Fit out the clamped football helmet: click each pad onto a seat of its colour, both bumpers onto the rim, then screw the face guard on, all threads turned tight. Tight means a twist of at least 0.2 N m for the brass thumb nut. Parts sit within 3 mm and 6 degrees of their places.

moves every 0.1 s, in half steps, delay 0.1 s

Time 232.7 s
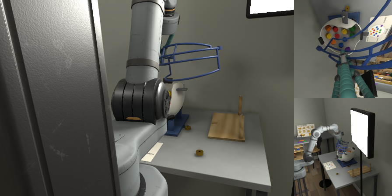C517 R509530483485589544518546413014e502472394

R405518459503468507500e488486462
R408522464505468505500e491490468
R412526470507468505500
R418536481509468505500
R432546496510468504500
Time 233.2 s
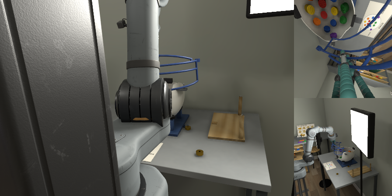C517 R480536473465583542542555427014e498468383

R458550512512472504500
R478550525512476502500
R496540528510484502500
R505528523506490499500
R506514513
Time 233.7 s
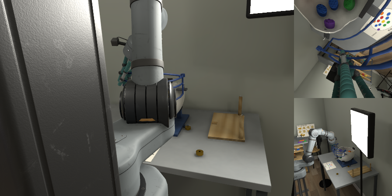C517 R469549476450577541555564446014e500471391

hold
R504500503502494498500
hold
hold
R500508500494498499500
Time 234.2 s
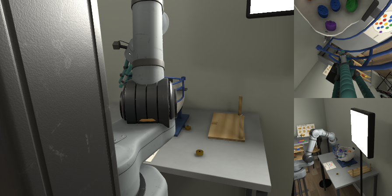C517 R470551477451576542555565447014e501472393

R501516496488502500500
R499516496490502498500
R500510498
R500508498
R502506498
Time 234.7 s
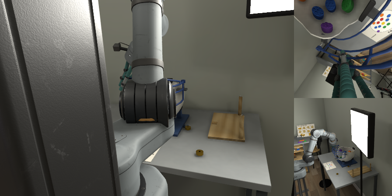C517 R470554477451578538554562443014e500473395

R502504500
R502502502500498500500
R503502505
R505502505498496500500
hold
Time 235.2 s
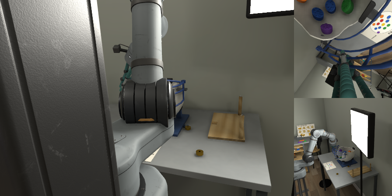C517 R470555477452579538555561443014e500473396

hold
R502504500
R500504498500498500500
hold
hold
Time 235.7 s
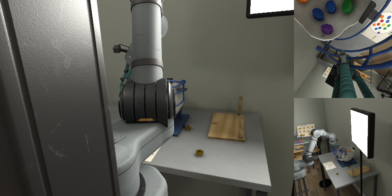C517 R470555478452579538555561443014e500473396

hold
hold
R498498500498500502500
R498498502494504501500
R497500504496506501500
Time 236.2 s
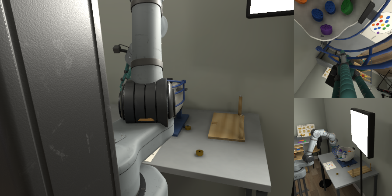C517 R470556477452579538555561442014e500473396

R497500504
hold
R497500504
R500500502500500498500
R500500500498498498500
R500500498498496498500
hold
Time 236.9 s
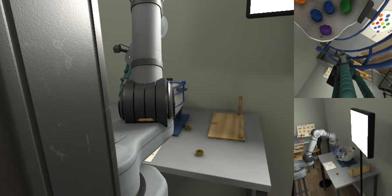C517 R470556478452579537553560440013e500474396

hold
R500506500500500498500
R500512500
R500514498
R500514498
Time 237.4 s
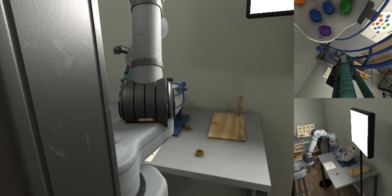C517 R470557478451579537553560441013e500474397

R500512500
R500508500
R500504498
R500504498
hold
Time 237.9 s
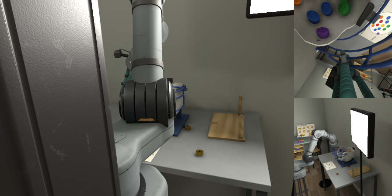C517 R470560477452579537553560441013e500475398

R500500500
hold
hold
R500500500500500500528
R502498500
R507490497
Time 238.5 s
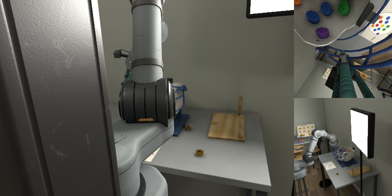C517 R470561477452580536554560440013e500475398

R514478490
R523464483
R527456480
R525458480
R523464481500498498500
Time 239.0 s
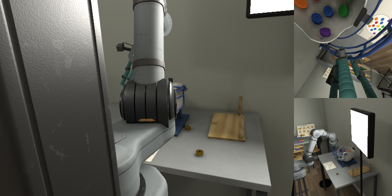C517 R474553474452580537554560440042e502472393

R534462477499494494500
R548456467500488488500
R564462455500484484500
R577476447499482480500
R585490446499480480500
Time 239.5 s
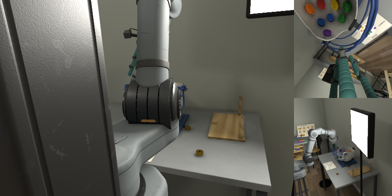C517 R486542466456583534563555445042e505469384

R587502447499478480500
R587516447497478479500
R585528446497478479500
R583540450497478481500
R580548452497480481500
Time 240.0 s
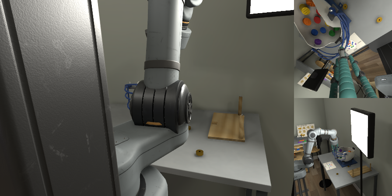C517 R509544451467591526582541459042e512469377

R578552453495480481500
R574554455495478483500
R573558457495480483500
R573558457495480483500
R572558456494480485500
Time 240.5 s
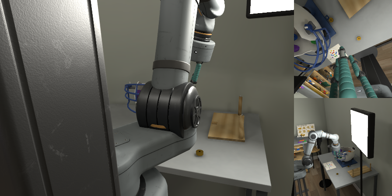C517 R530558438478596517593526476042e520470375

R572560456494480485500
R572560456494480485500
R572558456494480485500
R573556457492480485500
R572554456492480487500
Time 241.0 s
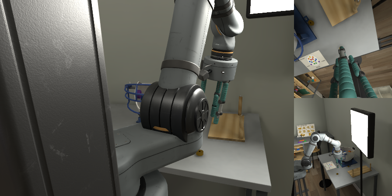C517 R548573426487599509599514492042e529473376

R567546460494482487500
R562534463494484487500
R549518469493486491500
R536506479495490493500
R518500489
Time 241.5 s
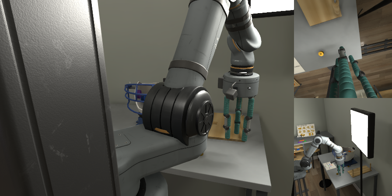C517 R567586414498600501599502510042e537478377

hold
R500500500
hold
B500501500
B500509500
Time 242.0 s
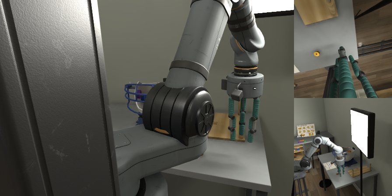C517 R569586413500600500599500512042e538478377

B500523500
B500539500
B500549501
B501553501
B501550500
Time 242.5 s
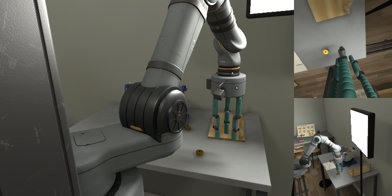C517 R555586419499600500599501512042e524478383

B500542500
B500528500
B500512500
hold
hold
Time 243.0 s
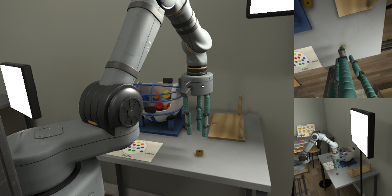C517 R537586427500600500599500512042e505478390

hold
hold
hold
hold
R500498500500494500500
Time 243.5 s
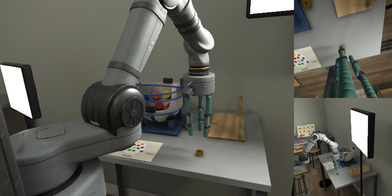C517 R538586426500600500599500512042e506478390

R500498500500490500500
R502504498500484500500
R502512498500478500500
R500526498500478500500
R500536500500478500500
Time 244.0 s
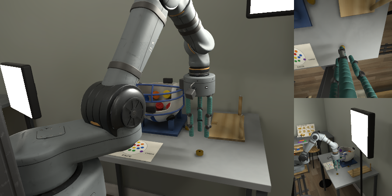C517 R538586426500600500598500522042e507478390

R502536500500482500500
R502530498500488500500
R500516498
hold
R498500500
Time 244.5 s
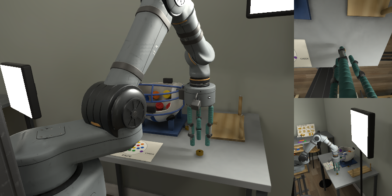C517 R538595426500600500593501537042e510482393

hold
R500502500
R502516500
R502532500
R500536500
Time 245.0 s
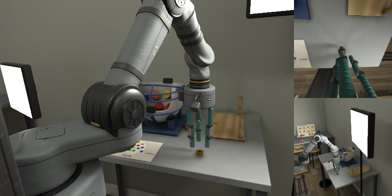C517 R538597426500600500593501537042e510482393

R500534500502500500500
R500526500
R500518500
R500510500
R500506500500498500470
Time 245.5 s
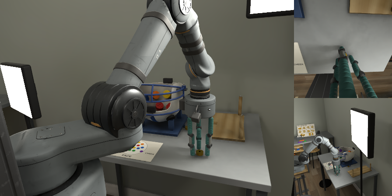C517 R538605426499600500593501537042e513486396

hold
R500502500500500500500
hold
hold
hold
